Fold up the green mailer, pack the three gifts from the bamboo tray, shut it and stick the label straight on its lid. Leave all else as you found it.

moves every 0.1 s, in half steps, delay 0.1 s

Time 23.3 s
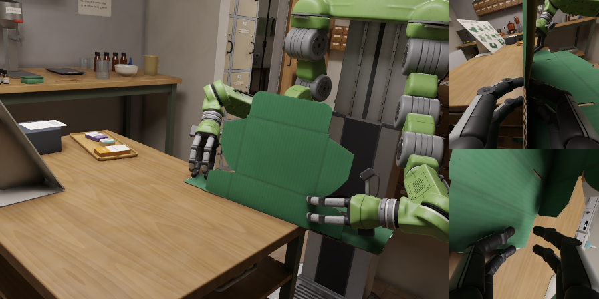C517 R492596511488574434488432427029t518478646i518523646m482523646r482477646e558566600 L557591453418525551556518581000t518507644i518494643m482495643r482508644e631565495

L485498483539484468500
Rt500489502 L483500483539492466500
Rr500491502 L484502485533498470500
L487502488527500476500
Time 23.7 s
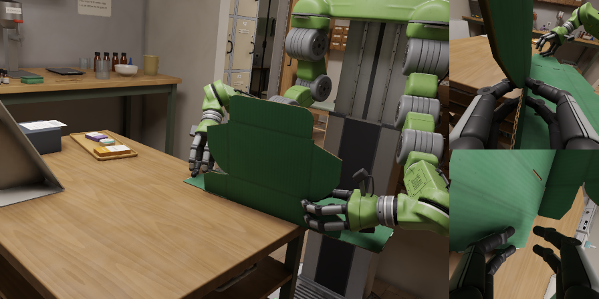C517 R492596511488574433488432427029t518477647i518523646m482523646r482477647e558566599 L554591450418529548545482587000t518507644i518494643m482494644r482507644e629561492

L490504492522500479500
L490504492519500480500
L493502495512500487500m500522487
Rt500489502
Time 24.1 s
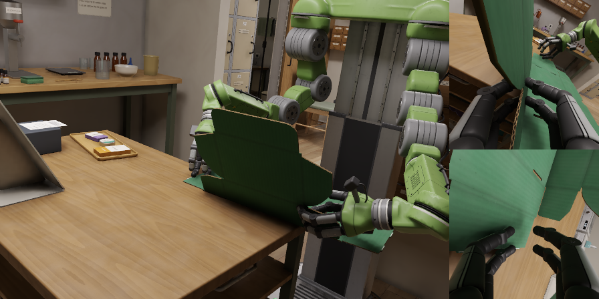C517 R492596511488574434488432427029t518477647i518523646m482523646r482477647e558566600 L552592447422532554541460582000t518507644i518494643m482494644r482507644e625553484

Rr500491501
hold
R499514502
R493506495503494499500
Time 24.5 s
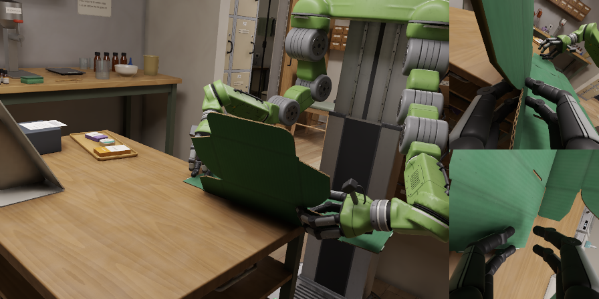C517 R492596511488574434488432427029t518477646i518523646m482523646r482477647e558566600 L551592447423532555540458581000t518507644i518494643m482494644r482507644e625552483

R485496483503490499500r500492502
R477490476500488500500 L494500504499508497500
R479488477500490500500t500503499i500496499m500496499r500505499 L490500504499516497500
R493496497500498500500t500513497i500490497m500490497r500516495 L491498505
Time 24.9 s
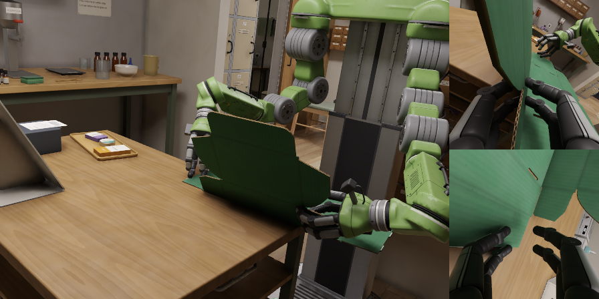C517 R489595507493575434492433426037t519470648i518523646m482523646r482470648e553565596 L551592447425532558543457580000t518507644i518494643m482494644r482507644e624551482

R509504516497504501500t500520494i500481493m500481493r500525491 L500496506498506499500
R513516522497506501500t500518494i500481492m500481492r500523491
R508520512t500494502i500510503m500510503r500492503 L504494506
R503518503r500485506
